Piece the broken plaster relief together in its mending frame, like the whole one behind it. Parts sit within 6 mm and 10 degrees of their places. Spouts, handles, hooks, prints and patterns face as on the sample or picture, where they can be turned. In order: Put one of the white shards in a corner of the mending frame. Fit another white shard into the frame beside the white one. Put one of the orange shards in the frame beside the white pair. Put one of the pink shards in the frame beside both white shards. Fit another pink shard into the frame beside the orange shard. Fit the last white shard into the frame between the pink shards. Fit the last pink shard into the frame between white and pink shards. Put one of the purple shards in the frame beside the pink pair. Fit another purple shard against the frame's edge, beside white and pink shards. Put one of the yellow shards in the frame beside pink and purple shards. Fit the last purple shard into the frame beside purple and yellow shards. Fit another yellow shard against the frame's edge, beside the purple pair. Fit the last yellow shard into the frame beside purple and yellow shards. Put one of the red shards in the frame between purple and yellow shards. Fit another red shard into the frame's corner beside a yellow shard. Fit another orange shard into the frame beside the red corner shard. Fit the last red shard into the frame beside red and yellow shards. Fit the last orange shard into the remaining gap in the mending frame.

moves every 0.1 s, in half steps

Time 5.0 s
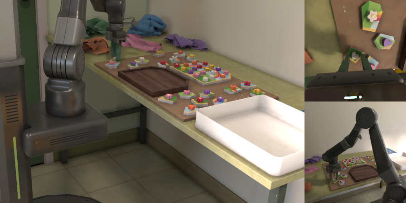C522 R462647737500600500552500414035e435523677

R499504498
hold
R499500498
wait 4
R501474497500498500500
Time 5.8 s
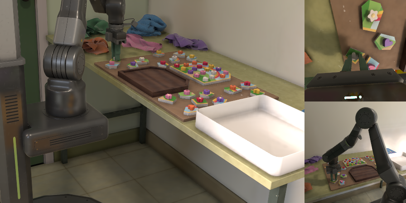C522 R462647737500600500552500414021e435523678

R504448492500496500500
R511436475500490500500
R521440453500484500500
R535458428500480500500
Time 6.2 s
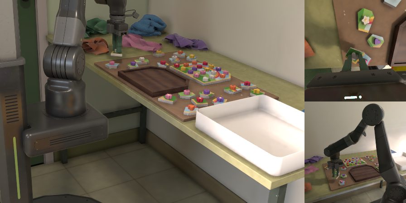C522 R464636732500600501558501419021e434518667

R548476407500476500500
R553490397499476498500
R554496392499476498500
R555500392497474499500
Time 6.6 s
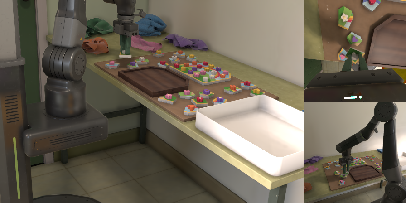C522 R475633712500600501571501430021e436513653

R555500392498474501500
R555500392500474500500
R555500392499474498500
R555500392499474498500
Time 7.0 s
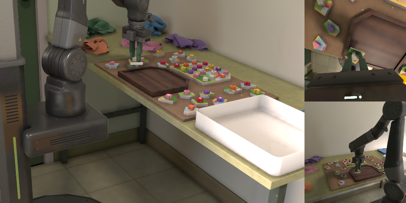C522 R487633688499600501584501445021e437511642

R555500392497474499500
R555500392497474499500
R554500394497474499500
R553502397499476498500
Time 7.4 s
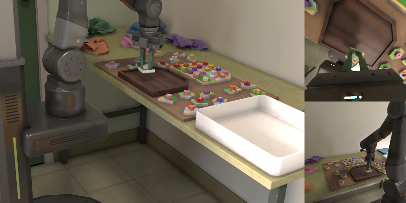C522 R498633666499600501593501463021e438511636

R549508404499478498500
R537518427497482499500
R524522452497488499500
R514516477
